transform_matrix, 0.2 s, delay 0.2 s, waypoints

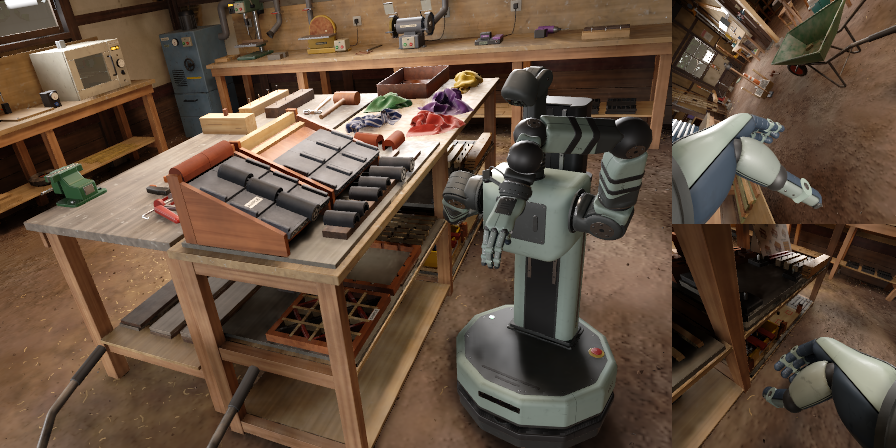R -402 -404 533, 33 -47 -82, -92 -34 -18, 24, tips 13 20 104, 18 57 106, 3 57 105, -11 59 102. L 518 118 936, 0 0 -100, -100 0 0, 81, tips 13 10 103, 18 -89 104, 3 -89 105, -11 -90 102. Base. Camera 1405 542 1516, -63 -63 -44, -65 75 -14
right matrix: 0.193 -0.925 0.328 -0.402 -0.819 -0.335 -0.465 -0.404 0.540 -0.179 -0.822 0.533; gripper: 0.024; thumb: 0.013 0.020 0.104; index: 0.018 0.057 0.106; middle: 0.003 0.057 0.105; ring: -0.011 0.059 0.102
left matrix: 0.000 -1.000 -0.001 0.518 -1.000 0.000 0.001 0.118 -0.001 0.001 -1.000 0.936; gripper: 0.081; thumb: 0.013 0.010 0.103; index: 0.018 -0.089 0.104; middle: 0.003 -0.089 0.105; ring: -0.011 -0.090 0.102
base: 0.000 0.000 0.000

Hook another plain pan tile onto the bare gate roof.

right matrix: 0.187 -0.931 0.313 -0.403 -0.820 -0.324 -0.472 -0.404 0.540 -0.169 -0.824 0.522; gripper: 0.023; middle: 0.004 0.057 0.105
left matrix: -0.001 -1.000 0.000 0.517 -1.000 0.001 0.000 0.118 0.000 0.000 -1.000 0.925
